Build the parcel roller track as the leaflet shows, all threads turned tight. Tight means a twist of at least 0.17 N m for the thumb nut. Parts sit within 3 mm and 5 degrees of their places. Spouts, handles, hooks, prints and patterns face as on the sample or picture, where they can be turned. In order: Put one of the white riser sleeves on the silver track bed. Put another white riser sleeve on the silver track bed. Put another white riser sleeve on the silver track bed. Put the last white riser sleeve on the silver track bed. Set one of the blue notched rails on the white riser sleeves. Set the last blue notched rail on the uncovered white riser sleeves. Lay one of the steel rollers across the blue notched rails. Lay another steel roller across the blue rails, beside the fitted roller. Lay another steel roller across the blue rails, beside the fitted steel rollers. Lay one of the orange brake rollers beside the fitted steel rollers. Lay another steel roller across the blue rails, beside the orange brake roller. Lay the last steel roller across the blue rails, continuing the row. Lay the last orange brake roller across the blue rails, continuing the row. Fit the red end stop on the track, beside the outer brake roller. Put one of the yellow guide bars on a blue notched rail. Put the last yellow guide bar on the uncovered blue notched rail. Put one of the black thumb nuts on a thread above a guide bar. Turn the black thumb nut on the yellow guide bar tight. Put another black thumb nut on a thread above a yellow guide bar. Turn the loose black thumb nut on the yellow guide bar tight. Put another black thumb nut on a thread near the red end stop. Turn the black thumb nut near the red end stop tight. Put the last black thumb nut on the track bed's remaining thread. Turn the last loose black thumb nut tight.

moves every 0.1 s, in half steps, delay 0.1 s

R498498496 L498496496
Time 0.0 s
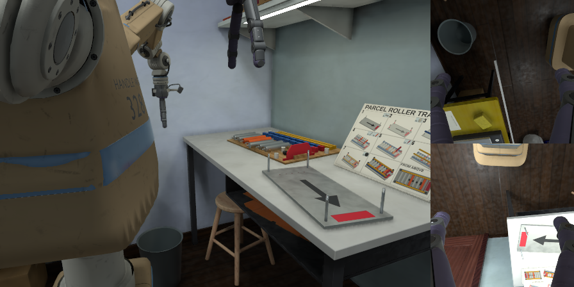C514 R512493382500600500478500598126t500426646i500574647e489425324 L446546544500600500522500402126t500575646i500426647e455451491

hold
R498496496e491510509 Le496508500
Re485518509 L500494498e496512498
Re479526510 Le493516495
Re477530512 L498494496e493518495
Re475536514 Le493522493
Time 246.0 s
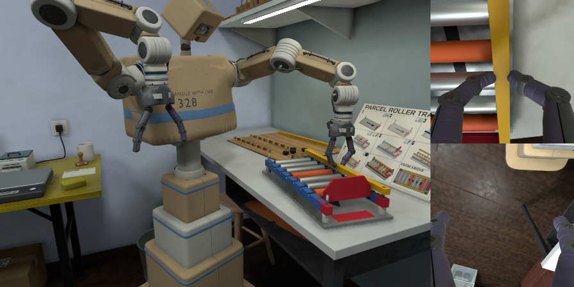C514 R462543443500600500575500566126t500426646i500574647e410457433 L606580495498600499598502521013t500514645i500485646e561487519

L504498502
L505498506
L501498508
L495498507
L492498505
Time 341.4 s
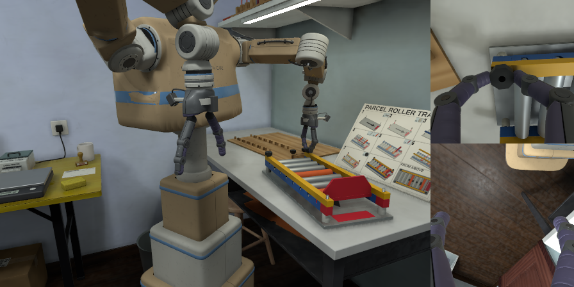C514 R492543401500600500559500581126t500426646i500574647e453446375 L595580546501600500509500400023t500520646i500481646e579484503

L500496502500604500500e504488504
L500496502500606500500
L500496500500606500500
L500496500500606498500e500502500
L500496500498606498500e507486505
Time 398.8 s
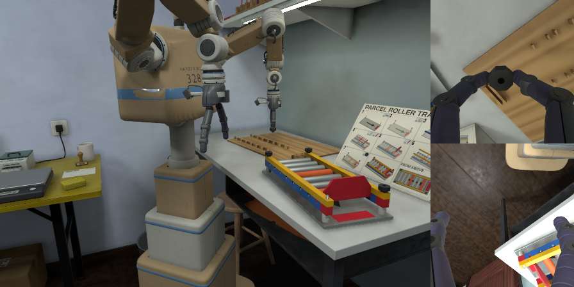C514 R499543441500600500540500591126t500426646i500574647e466446407 L566567595500600500505500600024t500519646i500479646e558454562

L482498496500432500500
L482498498500432500500
L482498498500430500500
L482498496498430500500
L484498495498432500500e498494502
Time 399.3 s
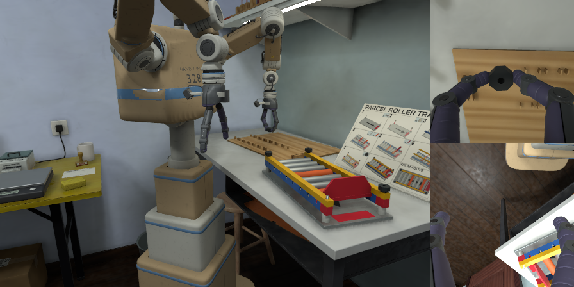C514 R499543441500600500540500591126t500426646i500574647e466446407 L562567594500600500444500583024t500519646i500479646e556454561

L484498497500434500500e498494502
L484498497500442500500
L488498497500454500500
L492498499500474500500
hold
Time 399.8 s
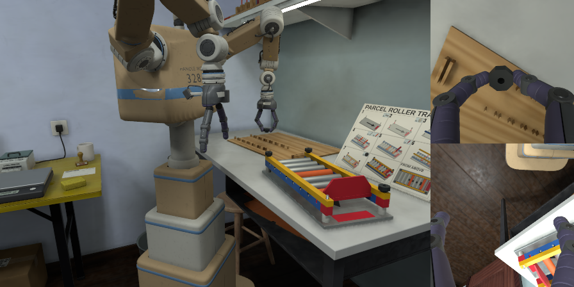C514 R498543441500600500540500591126t500426646i500574647e466446407 L559567592500600500411500545024t500519646i500479646e556453560

hold
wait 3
L498498504
hold
hold
hold
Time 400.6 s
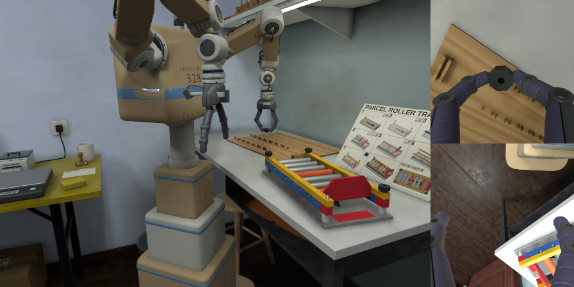C514 R499543441500600500540500591126t500426646i500574647e466446407 L558567593500600500410500543024t500519646i500479646e556453561

B501499499
B505494496
L500498500 B510486491
B515478486
B520471481
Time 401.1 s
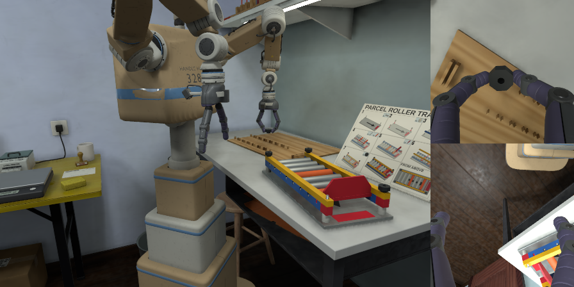C514 R498543437500600500542500591126t500426646i500574647e465446404 L561568587500600499411500545024t500519646i500479646e557453556

B524464476
B527459472
B532453469
B535449466
B536445464
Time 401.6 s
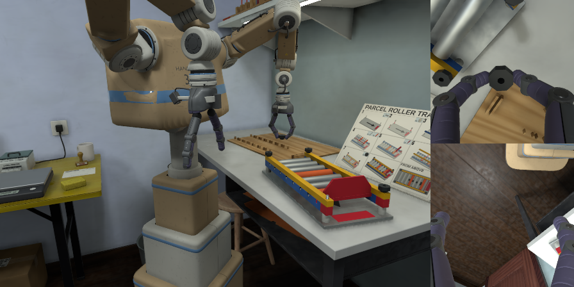C514 R492543407500600500551500586126t500426646i500574647e457446380 L570567551500600500416500554024t500519646i500479646e563453523

B537443463
B539442462
B539442461
B538443462
B538443462
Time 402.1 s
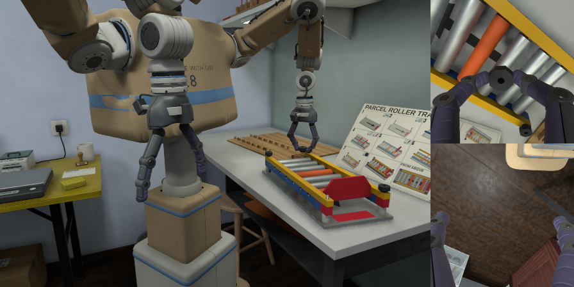C514 R479543368500600500563500578126t500426646i500574647e441446347 L576567499500600500424500565024t500519646i500479646e566453474

B536446465
B533450467
B530455470
B527461474
B523467478
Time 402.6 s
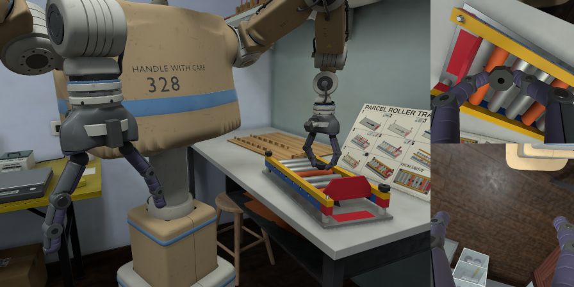C514 R463543335500600500572500570126t500426646i500574647e422446319 L576567453500600500433500574024t500519646i500479646e562453428

B517474483
B512481487
B508489492
hold
hold
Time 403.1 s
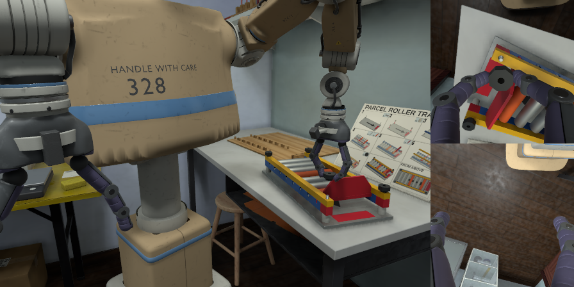C514 R455543323500600500575500566126t500426646i500574647e412445306 L574567435500600500437500577024t500519646i500479646e559453408

hold
hold
hold
L498506498498498500500
L496518500498494500500
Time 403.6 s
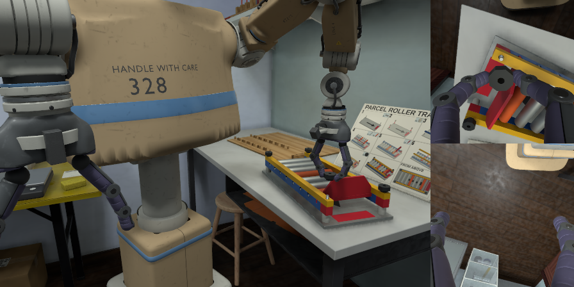C514 R456543323500600500575500566126t500426646i500574647e412446306 L574567435500600500437500577024t500519646i500479646e558453407

L494530501498490500500e507538487
L494536499496490500500e504552480
L496532498496492500500
L498526500
L498518502
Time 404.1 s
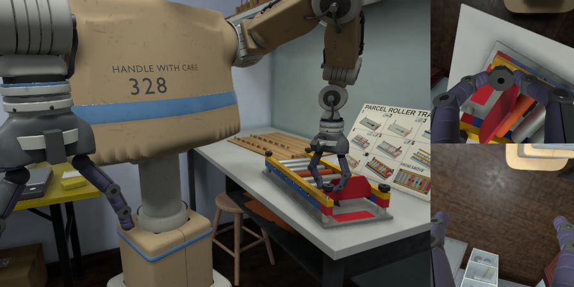C514 R456543323500600500575500566126t500426646i500574647e412446306 L573576434499600497431502572024t500519646i500479646e561462405

L498512502
L498510502
L498508502500502500500
L500506500500516500500
L502502500500534500500
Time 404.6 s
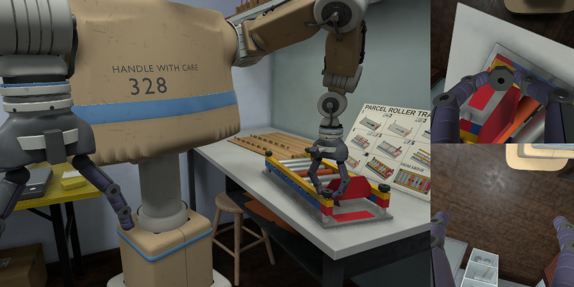C514 R456543323500600500575500566126t500426646i500574647e412446306 L573580434499600497432502573024t500519646i500479646e562466404

L502500500500566500500
L500500500500596500500
L500498500500610500500
L500500500498612500500e493502493
L500500500498614500500
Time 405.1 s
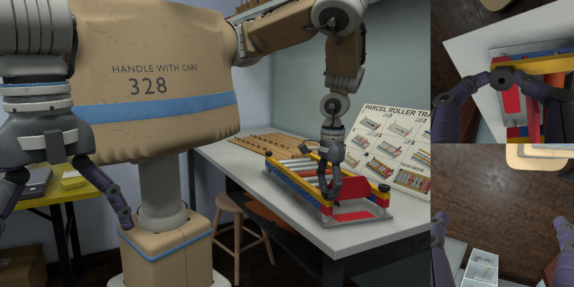C514 R456543323500600500575500566126t500426646i500574647e412446306 L573580434498600499501501600024t500520646i500480646e560468403

L500498498500614500500
L498498498500614500500
L498500498500612500500
L498500500498614500500e487508489
L498498500498616500500
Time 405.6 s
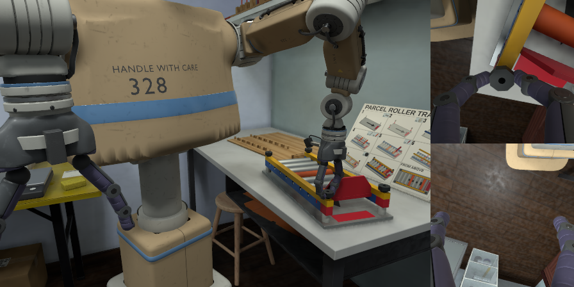C514 R456543323500600500575500566126t500426646i500574647e412446306 L573580434498600502586501551024t500520646i500480646e557471400

L498498500500614500500
L498498500500612500500e489498493
L498498500500614500500
L498498500500612500500e494500497
L498498500500612500500
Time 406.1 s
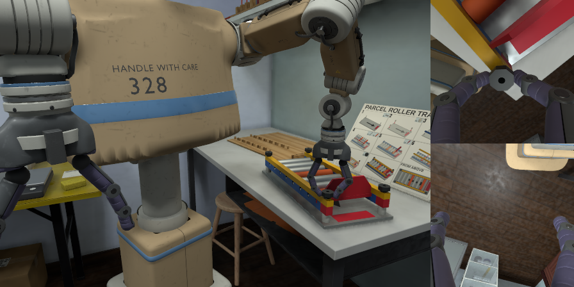C514 R456543323500600500575500566126t500426646i500574647e412446306 L574580434500600503586501450024t500520646i500480646e555472399

L498498502500610500500
L498498502500610500500
L496498502500612500500
L498498502500610500500e500504500
L498498502500610500500
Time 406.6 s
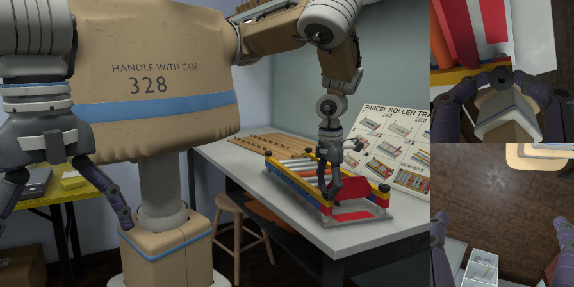C514 R456543323500600500575500566126t500426646i500574647e412445306 L573580434503600502501502400024t500520646i500479646e553474397

L498498502500612500500
L498498502500612500500
L498498502500610500500e506502503
L500498502500610500500
L500498502500612500500
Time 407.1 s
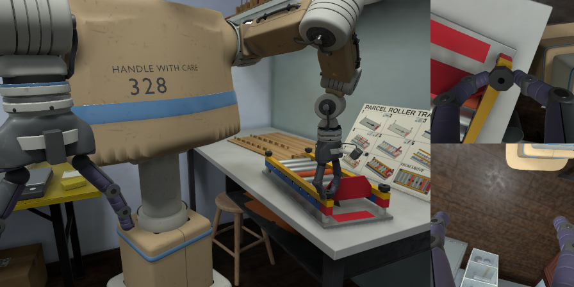C514 R456543323500600500575500566126t500426646i500574647e412446306 L573580434503600499415502448024t500519646i500479646e554475398

L500498502500608500500
L500498502500580500500
L500498502500546500500
L500498502500520500500
hold
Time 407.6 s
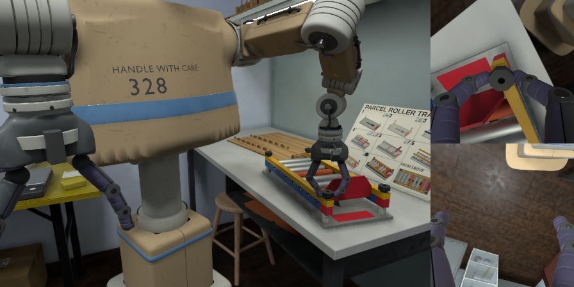C514 R456543323500600500575500566126t500426646i500574647e412446306 L573580434501600498401502517024t500519646i500479646e555477398

hold
L500498502500498500500t500492498i500513496
L500496502500492500500t500497499i500505499e502492502
L500484500500480500500t500501500i500499500
L500474502500464500500t500503500i500497500
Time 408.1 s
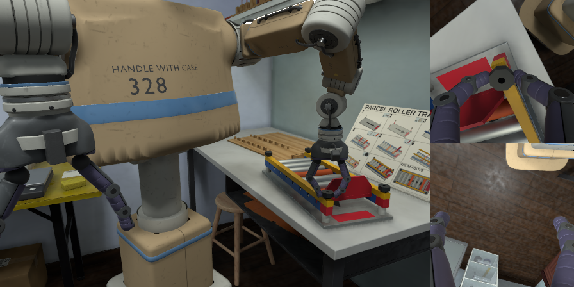C514 R456543323500600500575500566126t500426646i500574647e412446306 L573580434501600498401501513025t500521646i500479647e555476398

L498478502500436500500t500503500i500496500
L498490502500408500500
L498498502500394500500t500502500i500499500
L498500502500394498500e492494497
L498498502500394498500
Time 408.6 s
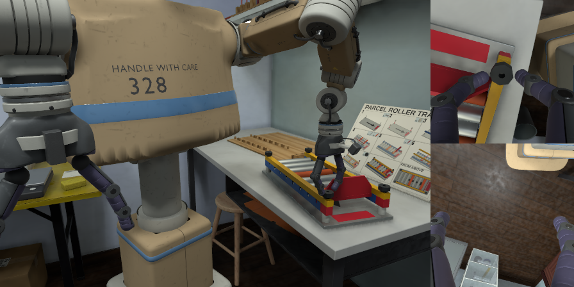C514 R456543323500600500575500566126t500426646i500574647e412446306 L573576434502600499418502443033t500524646i500475647e553473398

L500498502500392500500
L500498502498390500500
L500498502500392500500
L498498502500392500500
L498498502500390500500e500494502
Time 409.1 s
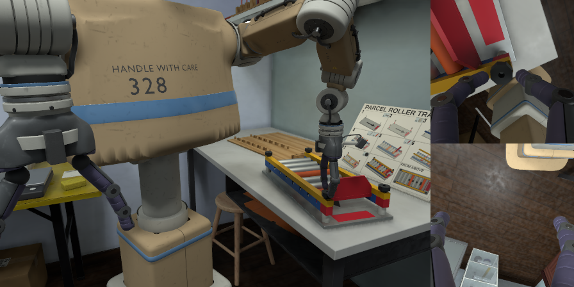C514 R456543323500600500575500566126t500426646i500574647e412446306 L573577434502600502503502400033t500525646i500475647e552472397

L500498502500392500500
L500498502500392500500
L500498504500394500500e506492503
L500498502500392500500
L500498502500394500500
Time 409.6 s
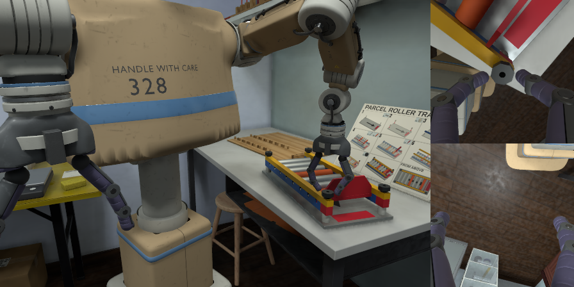C514 R456543323500600500575500566126t500426646i500574647e412446306 L573577434500600503586502449033t500525646i500475647e553470398

L498498502500392500500e509492505
L498498502500392500500
L500498502500394500500
L500498502500394500500
L500498502500392500500e515490513
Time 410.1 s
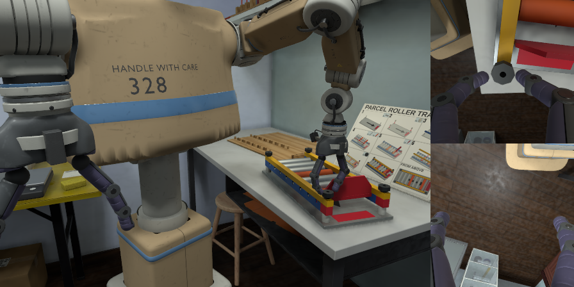C514 R456543323500600500575500566126t500426646i500574647e412446306 L573577434498600502590502544033t500525646i500475647e555468400

L498498504500392500500
L498498502500392500500
L498498502500392500500
L500498502500394500500
L500498502500394500500e509492507
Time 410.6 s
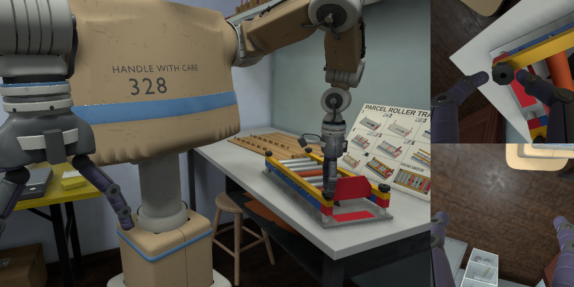C514 R456543323500600500575500566126t500426646i500574647e412446306 L573577434497600499510501599033t500525646i500475647e558466402

L498498502500398500500
L498506502500420498500
L498514502500450498500t500494500i500505500
L498512502498470500500
L500504502498482500500t500494500i500505500
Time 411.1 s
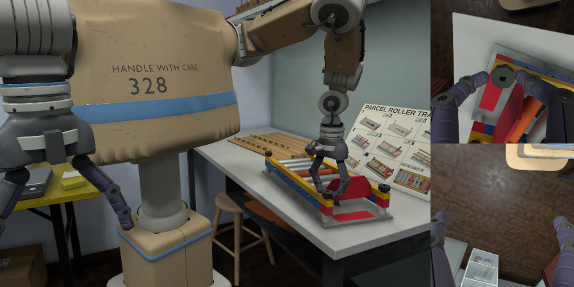C514 R456543323500600500575500566126t500426646i500574647e412446306 L573579434499600498443501582028t500522647i500477647e560467403

L500498502500496500500t500498499i500501500
L500498502500514500500t500489496i500514495
L500500502500550500500t500479491i500528488
L500498502500586500500t500473487i500537481
L500498502500604500500i500535481e493500495
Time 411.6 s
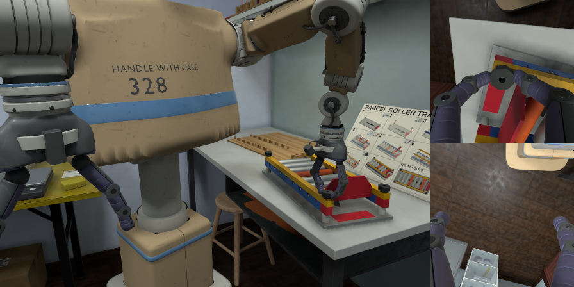C514 R456543323500600500575500566126t500426646i500574647e412446306 L573579434498600498460501592023t500520646i500480646e560468403

L500498500500606500500t500473487i500535481
L500496500500604500500
L500496500498604500500
L500498500498604500500
L500498500500606500500
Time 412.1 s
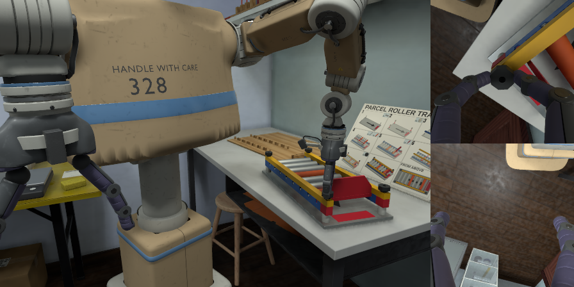C514 R456543323500600500575500566126t500426646i500574647e412446306 L573579434497600500554502584022t500520646i500481646e558470401

L500496498500606498500e485504491
L500496498500606500500
L500496498500604500500
L498496498498604500500
L498496498498606500500
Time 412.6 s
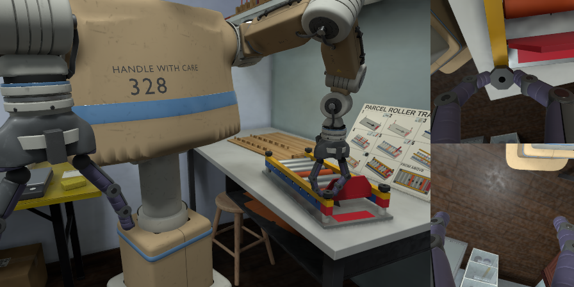C514 R456543323500600500575500566126t500426646i500574647e412446306 L573579434498600503600501503022t500519646i500481646e555472399

L498496498500606500500e490504495
L498496498500606500500
L496496498500606500500
L496496500498604500500
L496496500498606500500
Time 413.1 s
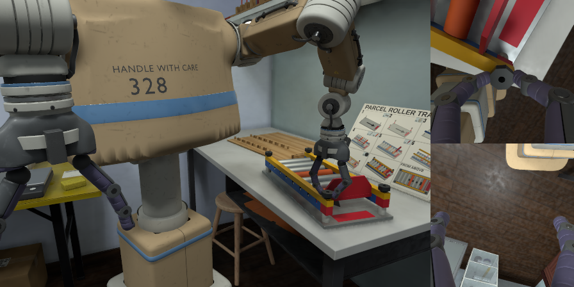C514 R456543323500600500575500566126t500426646i500574647e412446306 L574579434501600503558502419022t500519646i500480646e552474397

L496496500500604500500e496504498
L496496500500606500500
L496496502500606500500
L496496502500604500500e506502503
L496496502500604500500
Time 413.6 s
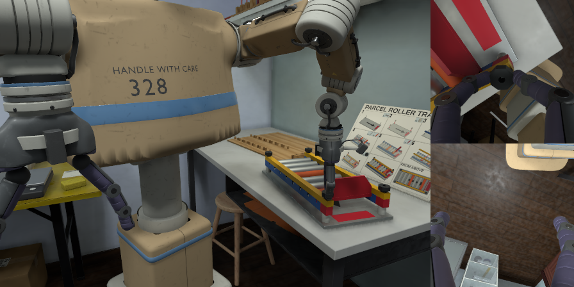C514 R456543323500600500575500566126t500426646i500574647e412446306 L574579434503600501465502406022t500519646i500480646e551476397

L498496502500606500500
L498496502500606500500
L498496502500606500500
L498496504500604500500e506498503
L498496504500598500500
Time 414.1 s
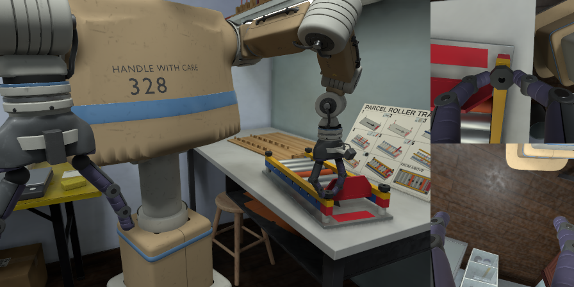C514 R456543323500600500575500566126t500426646i500574647e412446306 L573579434502600498403502477022t500519646i500480646e553477397

L500496502500562500500
hold
hold
hold
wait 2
L500494500
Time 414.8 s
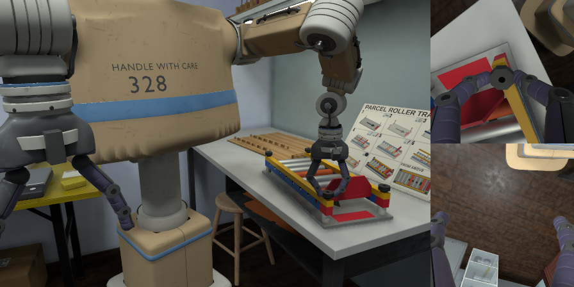C514 R456543323500600500575500566126t500426646i500574647e413445306 L573579434501600498401502514022t500519646i500480646e554477398

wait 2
L500494500500498500500t500486495i500520492
L500492500500492500500t500499500i500501500
L500484502500480500500t500502500i500498500
L500480502498464500500t500504500i500496500
L500484502498434500500
L498494502500408500500
